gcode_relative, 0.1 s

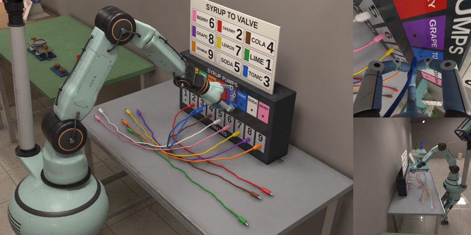R 628 -106 209, 73 -26 -64, 29 -72 63, 11, tips 0 -13 130, 15 7 133, -10 5 130. Base. Camera -477 -1204 1101, 52 68 -52, 79 -61 0

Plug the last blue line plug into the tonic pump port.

G91 G1 X0.0 Y0.0 Z0.0 A0.0 B0.0 C0.0 S0.0
M100 (thumb) 0.0 -0.5 1.2
M100 (index) -0.1 -1.0 -1.1
M100 (middle) -1.2 0.7 1.2
